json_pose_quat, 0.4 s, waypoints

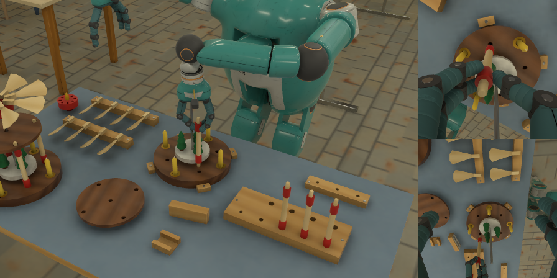R 471 -311 1140, -1 4 -100, -100 -5 1, 115, tips 0 -67 146, 12 65 146, -12 65 147. L 511 16 956, -4 5 -100, 54 -84 -6, 8, tips 0 13 145, 12 -13 146, -12 -12 146. Base. Camera 1420 624 1709, -68 -43 -59, -53 85 0
{"right": {"position": [0.471, -0.311, 1.140], "rotation": [0.012, -0.723, 0.691, 0.016], "gripper": 0.115, "thumb": [0.000, -0.067, 0.146], "index": [0.012, 0.065, 0.146], "middle": [-0.012, 0.065, 0.147]}, "left": {"position": [0.511, 0.016, 0.956], "rotation": [0.029, -0.958, -0.285, 0.013], "gripper": 0.008, "thumb": [0.000, 0.013, 0.145], "index": [0.012, -0.013, 0.146], "middle": [-0.012, -0.012, 0.146]}, "base": [0.000, 0.000, 0.000]}

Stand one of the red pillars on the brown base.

{"right": {"position": [0.471, -0.311, 1.141], "gripper": 0.116, "thumb": [0.000, -0.068, 0.146], "middle": [-0.012, 0.065, 0.146]}, "left": {"position": [0.511, 0.016, 0.953], "rotation": [0.028, -0.958, -0.285, 0.012], "gripper": 0.000, "thumb": [0.000, 0.000, 0.139], "index": [0.012, -0.003, 0.142], "middle": [-0.012, -0.001, 0.142]}}
